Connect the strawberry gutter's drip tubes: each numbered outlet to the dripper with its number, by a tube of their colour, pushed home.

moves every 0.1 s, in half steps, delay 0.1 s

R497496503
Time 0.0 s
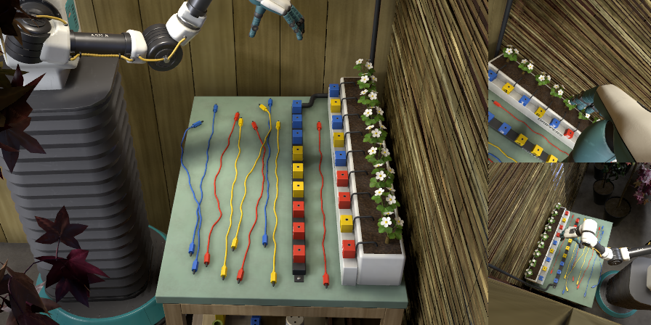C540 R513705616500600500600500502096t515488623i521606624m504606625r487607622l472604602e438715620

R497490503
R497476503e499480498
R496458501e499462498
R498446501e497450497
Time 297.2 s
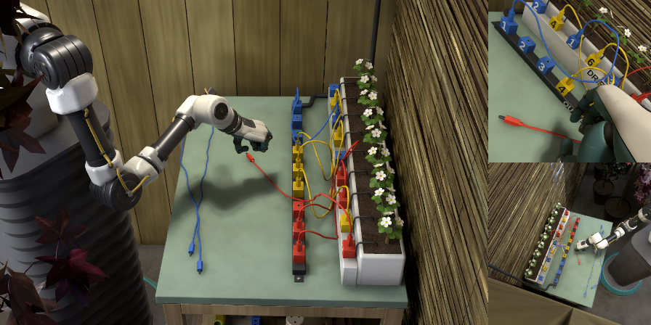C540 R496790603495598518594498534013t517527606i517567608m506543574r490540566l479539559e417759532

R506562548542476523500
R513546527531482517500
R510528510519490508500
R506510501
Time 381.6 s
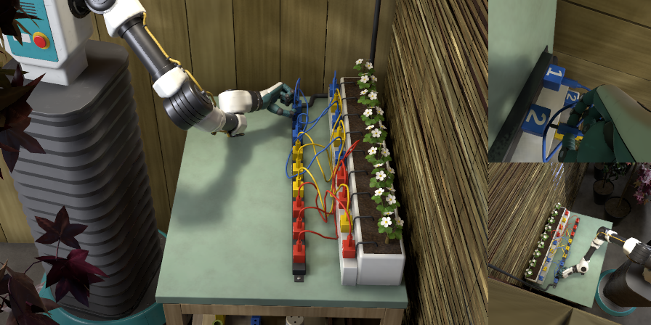C540 R532791651591538481525488596001t517535606i520556607m506545563r490543556l478542551e457730576

R506502502503500500500
R502502501t502511494i501489494
R498506503
R498508503t502511495
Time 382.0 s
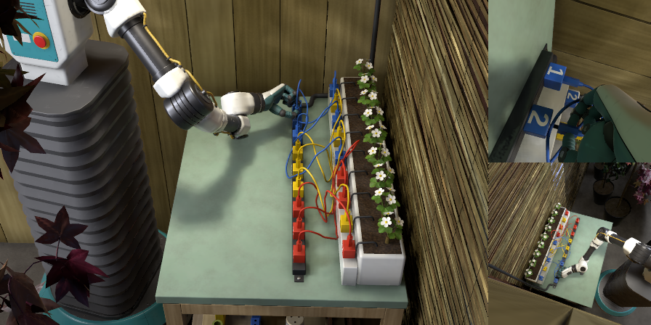C540 R533792651591538482525487596001t517535606i519556607m506545563r490543556l478542551e457731576

R498508503i502489495
R499506502t502512494i502488494
Rt503515492i503486492
R500504500500500500500t503517490i502484490
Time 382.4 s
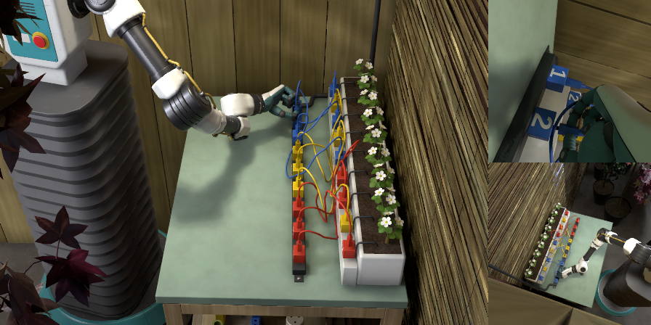C540 R533793652591538482525486596001t516535606i521556608m506545563r490543556l478542551e456732577

Rt504519489i501482489
Rt505521487i504480487
Rt506523486i505479485
Ri505479485
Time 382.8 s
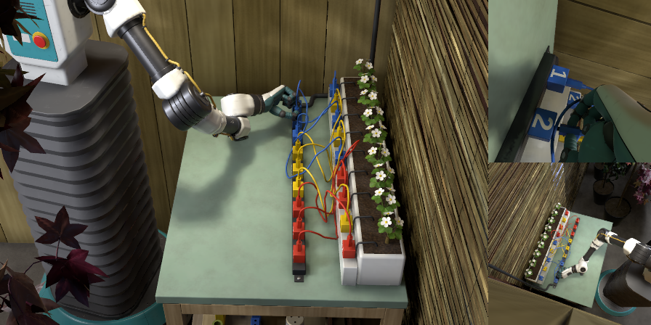C540 R533794652591538482525486596000t515535606i519556607m506545563r490543556l478542551e456732577

R500504497502500501500
R500508497503500502500t506523485
R499514494505500506500
R499518494507500507500
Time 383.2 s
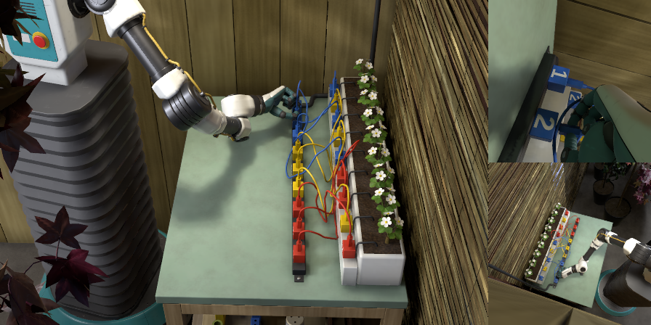C540 R533794651590540483525484595000t514536606i519556607m506545563r490543556l478542551e456732577

R497522493507500507500
R497524493505500506500
R499524492504500505500
R499522492502500504500
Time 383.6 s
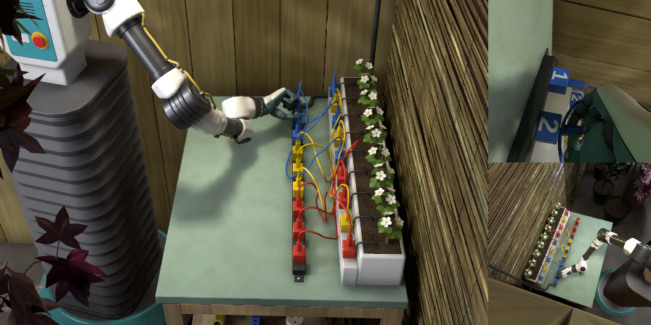C540 R533797651589544486525480595000t511537605i519557608m506545563r490543556l478542551e457732578

R497516493500500503500
hold
hold
R498510496t509518489i505480486m500500501
R497506498t507508496i502491494m500499505r500498504l501498502
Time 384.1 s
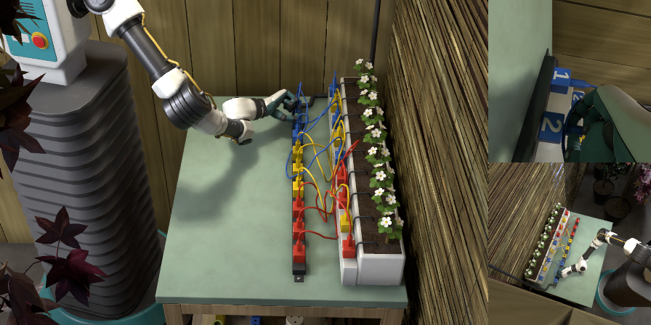C540 R533797651588545486525478594000t511537604i519557608m506545563r490543556l478542551e457732578

R497502500t506496502i500505499m500499506r500497508l501499505
R493496503t505492501i499510500m500498506r500499506l501498505
R482486505t505490502i499510501m500500503r500500504l500499503
R468474507t504491502m500500506r500500504l500500502
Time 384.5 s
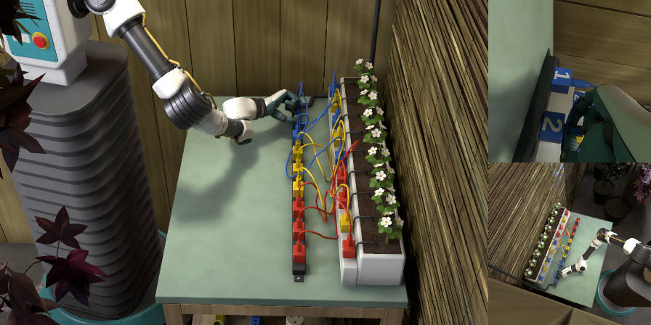C540 R533797651588545486526479594007t516532605i518564607m507543569r490541563l479540556e457732577

R452456510t503494501i500501500r500500503l500500502
R439440514t500499500i500499500r500500502
R432422513t499502499l500500502
R435418513l500500501
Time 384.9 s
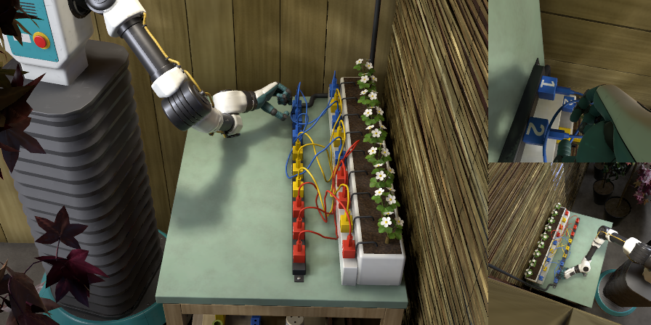C540 R523788653588545486526479594015t519525607i518567608m507544574r490541566l479540558e457726571

R448430512t499502500
R464448509l500499501
R482472505
hold
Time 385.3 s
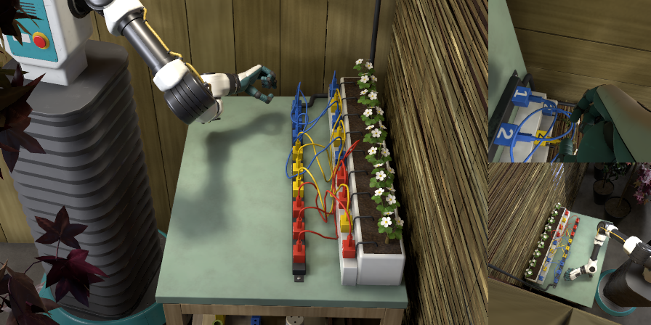C540 R513775654588545486526480595013t517527607i518567608m507544574r490541566l478539559e461719568

R498498503l501500500
hold
hold
hold
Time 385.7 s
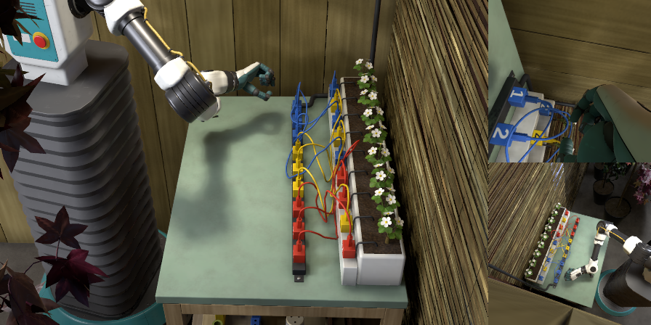C540 R513775654588545486526480594013t517528607i518567608m507544574r490541566l479539560e460719568

hold
hold
hold
hold
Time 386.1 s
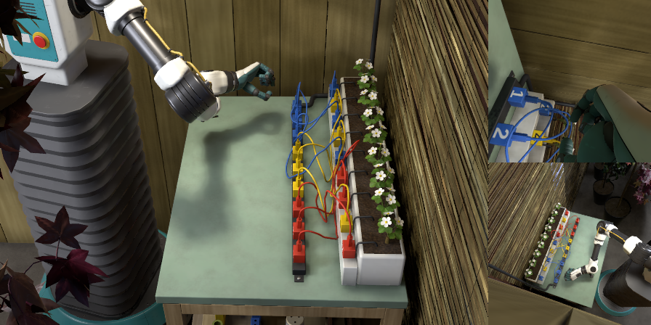C540 R513775654588545486526480594013t517528607i518567608m507544574r490541566l479539560e460719568

hold
hold
hold
hold
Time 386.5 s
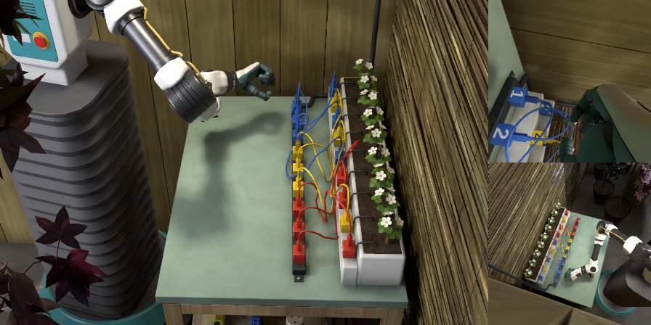C540 R513775654588545486526480594013t517528607i518567608m507544574r490541566l479539560e460719568

done
